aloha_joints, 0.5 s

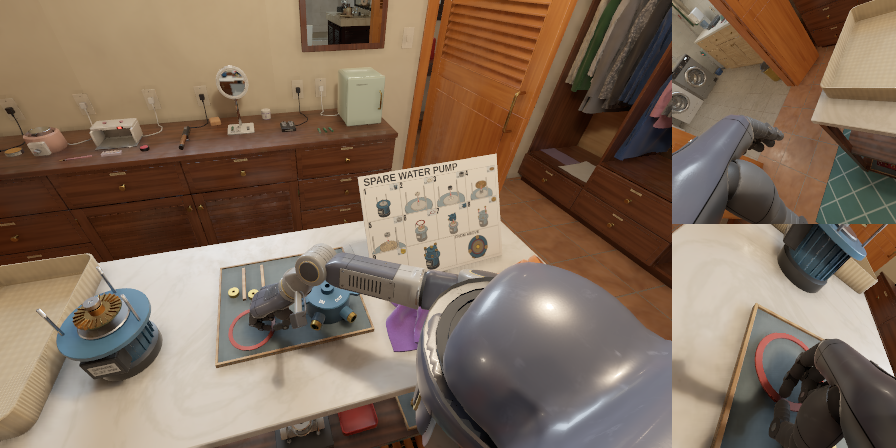R joints 68 54 -97 88 72 -50 -29, 478 -206 13, 0 0 -100, 69 72 0, 0, tips 18 35 106, 19 53 109, 6 44 66, -10 41 58, -21 41 52. L joints 95 86 -59 113 76 -90 33, 379 442 317, 0 0 -100, -94 -35 -1, 96, tips 15 12 123, 21 -106 124, 4 -106 125, -13 -107 122, -28 -104 102. Torso joints 646. Base. Head -43 40. Camera 79 -41 663, 57 -53 -63, -68 -73 0
[1.654, 1.501, -1.037, 1.970, 1.320, -1.569, 0.579, 1.00, 0.015, 0.012, 0.123, 0.021, -0.106, 0.124, 0.004, -0.106, 0.125, -0.013, -0.107, 0.122, -0.028, -0.104, 0.102, 1.192, 0.950, -1.692, 1.530, 1.263, -0.868, -0.514, 0.00, 0.018, 0.035, 0.106, 0.019, 0.053, 0.109, 0.006, 0.044, 0.066, -0.010, 0.041, 0.058, -0.021, 0.041, 0.052, 0.646, 0.000, 0.000, 0.000, -0.745, 0.700]

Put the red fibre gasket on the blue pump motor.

[1.654, 1.501, -1.037, 1.970, 1.320, -1.569, 0.580, 1.00, 0.015, 0.012, 0.123, 0.021, -0.106, 0.124, 0.004, -0.106, 0.125, -0.013, -0.107, 0.122, -0.028, -0.104, 0.102, 1.191, 1.014, -1.627, 1.611, 1.284, -0.953, -0.444, 0.00, 0.019, 0.039, 0.105, 0.020, 0.049, 0.106, 0.006, 0.045, 0.066, -0.010, 0.042, 0.059, -0.021, 0.041, 0.053, 0.646, 0.000, 0.000, 0.000, -0.745, 0.700]
